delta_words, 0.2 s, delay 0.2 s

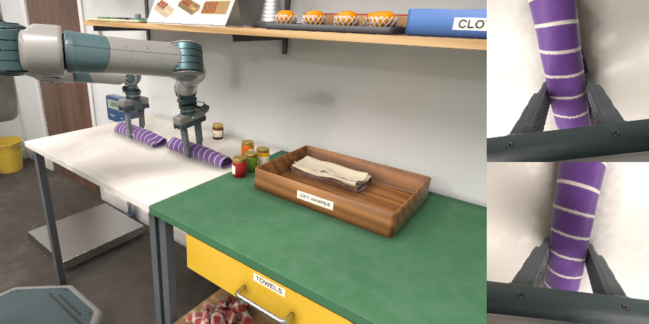R -186 509 1426, 9 99 11, -65 14 -75, 54. L -480 510 1647, -1 100 0, 67 1 74, 53. Base. Camera 529, 1 36 93, 100 -3 0

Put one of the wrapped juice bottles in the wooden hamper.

R up 11 tipaway 0 close 8 L up 11 tipaway 0 close 8 B500500500
